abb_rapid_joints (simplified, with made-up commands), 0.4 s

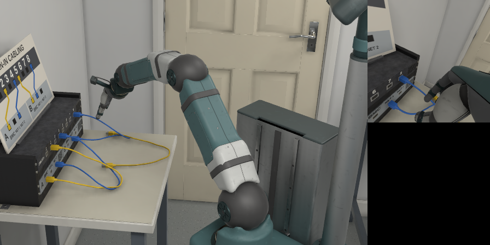R joints 105 40 75 20 39, -98 -721 167, 31 -32 -89, -71 -70 1, 12, tips 15 28 124, 15 66 125, 6 44 74. Torso joints 595. Base. Camera 920 618 949, -65 -61 -44, -69 72 1
MoveAbsJ [104.9,40.4,75.0,19.7,39.2], v10, fine, tool0;
g_MoveTo 11.6;
Set_thumb [15.2,28.3,124.4];
Set_index [15.2,66.0,125.2];
Set_middle [6.4,43.8,73.8];
Set_torso [595.4];
Set_base [0.0,0.0,0.0];

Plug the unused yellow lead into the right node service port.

MoveAbsJ [104.7,39.8,75.4,21.4,36.7], v20, fine, tool0;
g_MoveTo 11.5;
Set_thumb [15.2,28.4,124.4];
Set_index [15.1,66.3,125.4];
Set_middle [6.4,43.9,74.0];
